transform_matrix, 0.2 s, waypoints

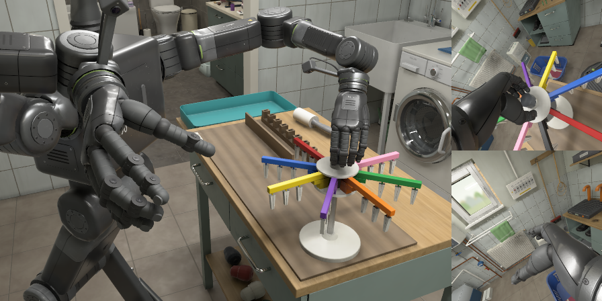R 421 -377 507, 91 4 -42, 8 -99 8, 96, tips 15 -12 123, 21 106 124, 4 106 125, -13 107 122, -28 104 102. L 486 176 258, -1 1 -100, -14 99 1, 45, tips 15 -17 125, 21 -76 126, 3 -77 126, -12 -76 121, -28 -79 109. Base. Camera 617 -690 724, -38 80 -47, 91 41 -3
right matrix: 0.412 0.081 0.907 0.421 0.104 -0.994 0.041 -0.377 0.905 0.077 -0.418 0.507; gripper: 0.096; thumb: 0.015 -0.012 0.123; index: 0.021 0.106 0.124; middle: 0.004 0.106 0.125; ring: -0.013 0.107 0.122; little: -0.028 0.104 0.102
left matrix: -0.990 -0.144 -0.007 0.486 -0.144 0.989 0.012 0.176 0.006 0.012 -1.000 0.258; gripper: 0.045; thumb: 0.015 -0.017 0.125; index: 0.021 -0.076 0.126; middle: 0.003 -0.077 0.126; ring: -0.012 -0.076 0.121; little: -0.028 -0.079 0.109
base: 0.000 0.000 0.000

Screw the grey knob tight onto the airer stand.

right matrix: 0.413 0.081 0.907 0.421 0.102 -0.994 0.042 -0.377 0.905 0.076 -0.419 0.507
left matrix: -0.845 -0.534 0.000 0.486 -0.534 0.845 0.004 0.175 -0.002 0.004 -1.000 0.259; thumb: 0.016 -0.016 0.125; middle: 0.004 -0.076 0.126; ring: -0.012 -0.077 0.121
